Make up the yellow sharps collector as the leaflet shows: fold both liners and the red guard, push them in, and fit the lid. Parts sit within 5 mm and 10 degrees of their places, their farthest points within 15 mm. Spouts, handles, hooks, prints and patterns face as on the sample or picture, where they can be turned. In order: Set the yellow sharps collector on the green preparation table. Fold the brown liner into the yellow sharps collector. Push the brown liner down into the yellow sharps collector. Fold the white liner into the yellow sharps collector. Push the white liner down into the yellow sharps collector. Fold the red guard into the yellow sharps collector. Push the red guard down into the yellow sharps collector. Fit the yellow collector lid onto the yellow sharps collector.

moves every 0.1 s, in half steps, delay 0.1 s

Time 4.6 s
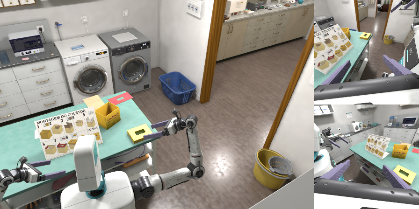C538 R489748498412545514528526592128e558787461 L365773453554555565581488443128e299797377

hold
R500496500 L500496500
R500486500e500486500 L500486500e500486500
R500472500e500472500 L500472500e500474500
R500460500e500460500 L500460500e500460500
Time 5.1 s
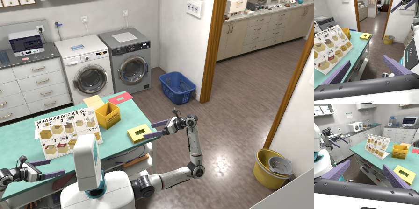C538 R489746498412545514528527592128e558786461 L365771453554554565581488443128e299795376

R500450500e500452500 L500450500e500448498
R500446500e500446500 L500446500e499440494
R500452500e500452500 L500452500e500450498
R500456500e500456500 L500456500e500458502
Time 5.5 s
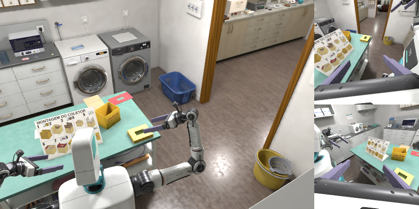C538 R489734498412545514528527592128e558773461 L365759453553555564581488443128e299782376

R500456500e500456500 L500456502e500458502
R500456500e500456500 L500456500e500456500
R500460500e500460500 L500458500e500460500
R500460500e500460500 L500458500e500460500
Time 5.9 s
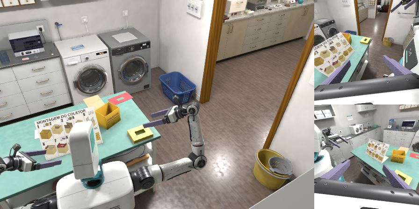C538 R489725498412545514528527592128e558765461 L365750453554555564581488443128e299774376

R500458500e500458500 L500458500e500458500
R500460500e500460500 L500460500e500460500
R500468500e500468500 L500468500e501470504
R500480500e500480500 L500482500e503486506
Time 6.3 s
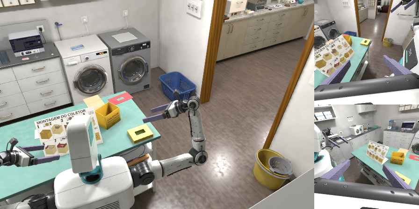C538 R489716498412545514528526592128e558755461 L365740453553555564581488443128e299764376

hold
hold
hold
L500498500
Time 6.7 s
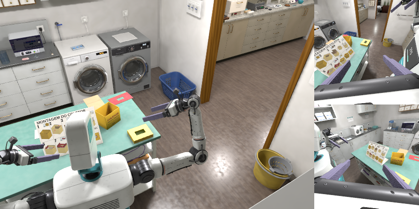C538 R489715498412545514528527592128e558754461 L365740453553555565581488443128e299764377

hold
B501500498
B505500491
B512500479
L501500504 B520499466
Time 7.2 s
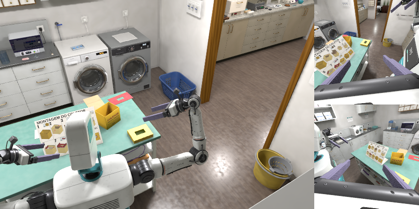C538 R490715498412545516530526592128e559754459 L366740455555554564580489441128e298763383

B527499455
R502502502 B532499446
B536498438
B540497431
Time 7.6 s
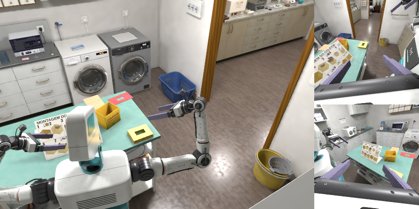C538 R501715500415545528543526586128e563754451 L372740477563555555571488430128e293763418

B542497427
L503500504 B543497425
B543497425
B542497427
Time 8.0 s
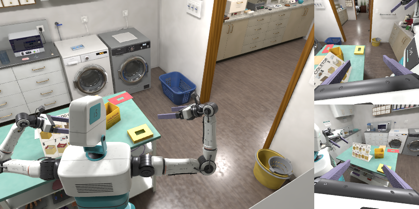C538 R518715501424545547561526574128e568754439 L387740507574555539553488416128e297763468

B539497431
B536498438
L499498496 B531499446
B525499456
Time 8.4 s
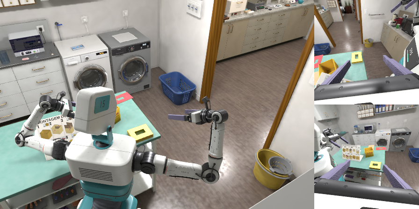C538 R533715499435545561575527560128e569754428 L406740531580555523535488407128e309763509

B519499467
R500498498 B512499479
B505500491
R496498501 L496500499
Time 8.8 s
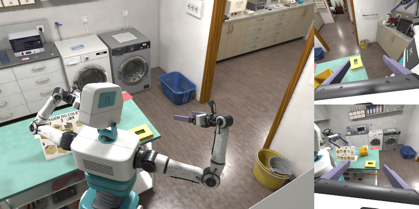C538 R540715497441545567580527553128e569754424 L416740540582555516526488404128e315763523

hold
R500500500
hold
hold
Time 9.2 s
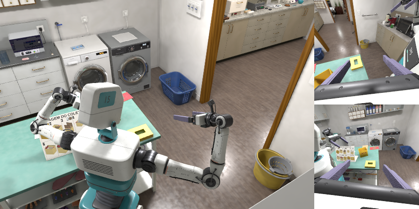C538 R539715497441545567580526554128e569754424 L415740540582554516527488404128e315763523

hold
L500516522497496507500
L502532546494490513500
L504544568491484518500e504472513
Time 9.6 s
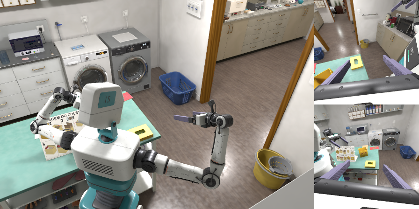C538 R539715497441545567580526554128e569754424 L415742543580558517529488405128e314760522

L502552581488482523460e526486542
L501554587486480525460
L499552587488480526460
L497548586488480526500
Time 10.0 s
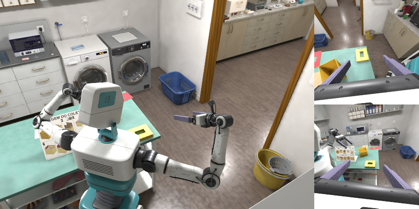C538 R539715497441545567580526554128e569754424 L416753561566572521543486411118e323759533

L495548584488478526460
L492552583488478524460
L490556581488480524473e539490534
L490560579488480526500e536482530
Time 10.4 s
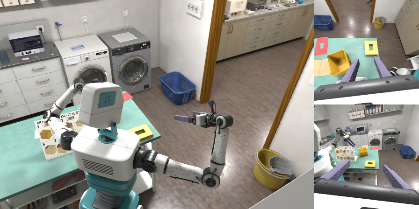C538 R539715497441545567580526554128e569754424 L415764579548585521559487420040e333757543

L487564577488480526500e538488528
L487570573490480524500e533488523
L486574570490482522500e532492521
L485578564491482520500e538506522
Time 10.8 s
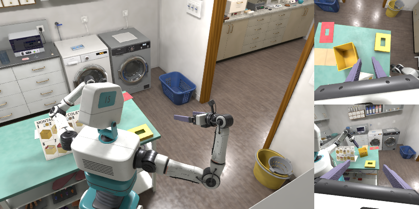C538 R539715497441545567580526554128e569754424 L412779595527594519571493430040e341755548

L486580557491484520500
L488572545493488516500
L492554534496490511500
L495530519499494506500
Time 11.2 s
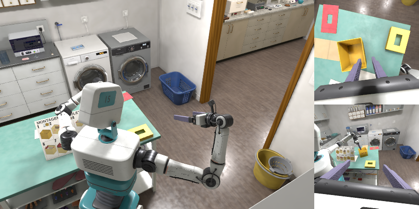C538 R539715497441545567580526554128e569754424 L409795607513598514579499438040e349757552

hold
hold
hold
hold
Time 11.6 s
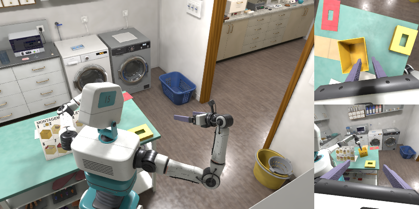C538 R539715497441545567580526554128e569754424 L409797608511598514580500440040e349758552

L500512498
L500526498
L500536498
L500540498
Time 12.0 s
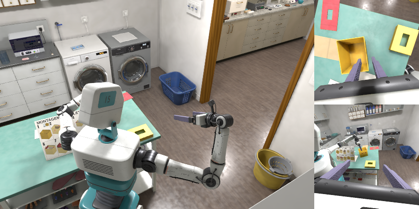C538 R539715497441545567580527554128e569754424 L409800608511598514580500440040e348759551

L500540500
L500538500
L500532500
L500524500
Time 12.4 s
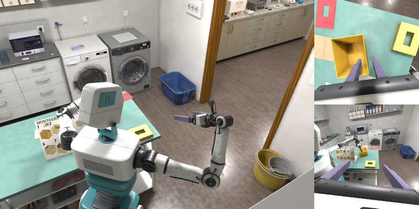C538 R539715497441545567580527554128e569754424 L409810608511598514580500440040e347763550

L500514500
hold
hold
L500500500500500500460
hold
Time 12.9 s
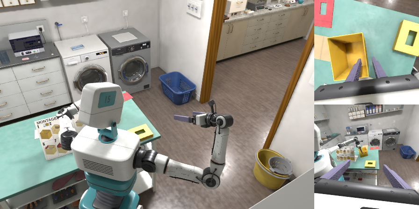C538 R539715497441545567580526554128e569754424 L409812608511598514580500440040e347764550

hold
hold
hold
hold
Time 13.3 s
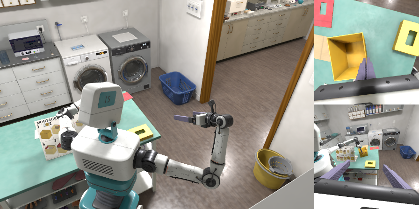C538 R539715497441545567580526554128e569754424 L409812608511598514580500440002e347764550

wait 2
L500484500
L502466502
L507448507500498500500
L519444515500494500500
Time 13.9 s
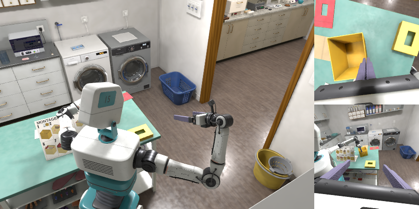C538 R539715497441545567580526554128e569754424 L409809608511598514580500440002e347762550

L544462529500484500500
L568486537500474502500
L582506528502470502500
L584516513502470500500
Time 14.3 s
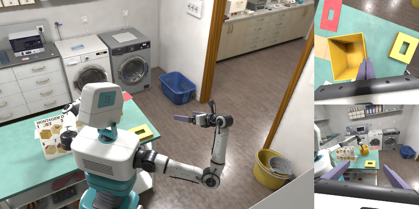C538 R539715497441545567580526554128e569754424 L418801613509599514586499449002e359758555

L571526499502476500500
L553534490502484500500
L529538493502492500500
L510536498
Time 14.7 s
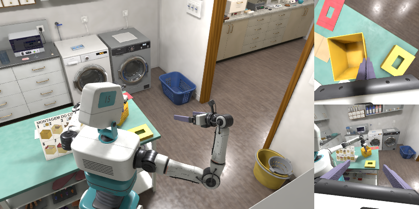C538 R539715497441545567580526554128e569754424 L434807614506598517594500467002e373760558

L500526498
L498516500500500498534
hold
hold
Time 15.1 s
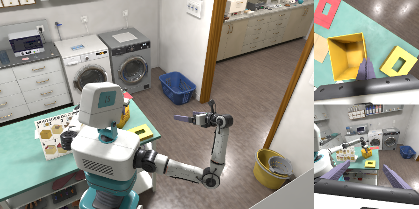C538 R539715497441545567580526554128e569754424 L434812614506598517594500467002e372762557

hold
hold
hold
L500496498
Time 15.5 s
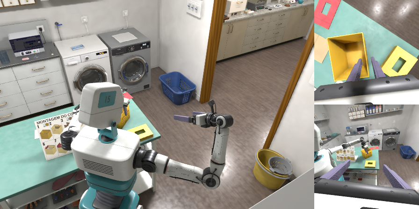C538 R539715497441545567580526554128e569754424 L434812614506598517594500467036e372762557

L500474500
R498502500 L500448500
R491514506499502504500 L502426498500498500500
R480528516498504511500 L499420494500496500500
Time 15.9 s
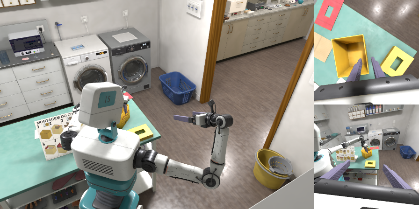C538 R539715497441545567580527553128e569754424 L434805613506598517594499467036e373759558

R466550528497508517500 L498432490502494498500
R454566539496512521500 L498452488503494495500
R453574543494514525500 L496460489503492495500
R458576546495514527460 L496462487503492495500
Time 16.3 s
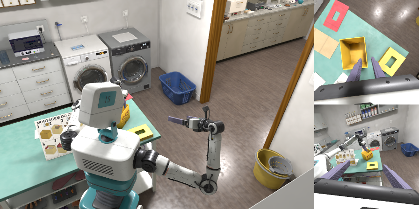C538 R529729505440537571579541545128e566771424 L434790611508598519596498472036e371752558

R466580551495514529460 L497462484503492495500
R475580553493514530460e460574479 L497464482503490493500e477478498
R486578557493516530460 L497468482503490493500e475478496
R495578560493516530460 L495470485503492493500e477478496
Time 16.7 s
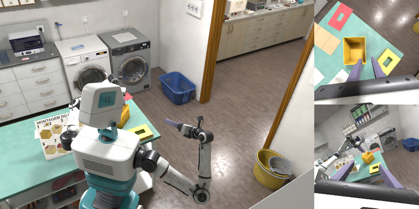C538 R524745515440528575573558536085e559785422 L433783608511597522597494478036e368750558

R505580560493516530467 L497474484503492493500e479484496
R513578559493516530500 L497478484503490493500e477486494
R515566552494514523500 L498484486501492496500
R515550540495510517500 L498488490502494498500
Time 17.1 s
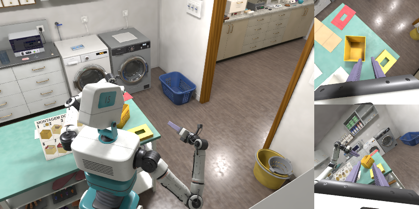C538 R525761528444518581561575525045e550796418 L432777604514596526598490485036e363746557

R510528523497506509500
R505510507
L498500500
hold
hold
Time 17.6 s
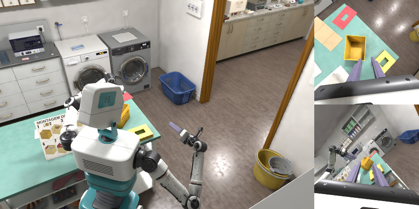C538 R526766532446516582558579522045e548799417 L432776603514595526599489486036e362745556

B500500496
B500500489
B500500481
B500500473
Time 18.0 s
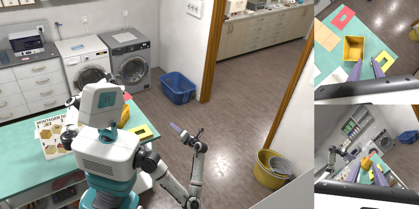C538 R529766530449517584558579520045e547798414 L437776603515595526598489483036e365745559

L502500500 B500500465
B500500458
R502500498 L502500500 B500500452
L502500500 B500500446
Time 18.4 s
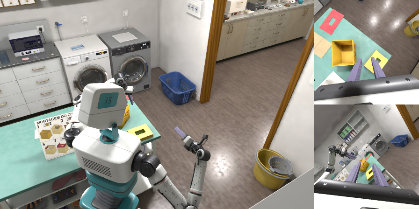C538 R538766517459517590561578513045e541798400 L456776602518595524595489471036e380745566

B500500440
B500500434
L502500500 B500500430
B500500426
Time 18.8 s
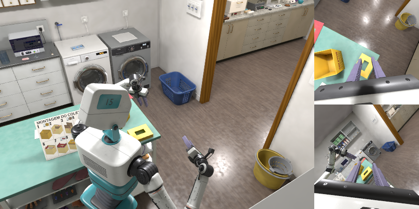C538 R548766498475517595562578502045e533798385 L482776596522596520589489456036e397745573

L500500498500502498500 B500500423
L500500498 B500500421
B500500419
B500500418
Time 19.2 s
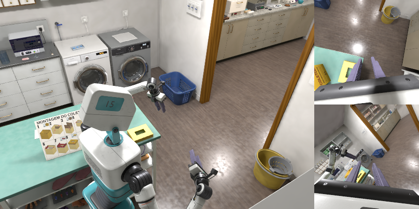C538 R555766469499516599561579488045e514799363 L514776580526595514575489435036e426745578

B500500418
R500500498 B500500419
B500500420
R500500500 B500500423
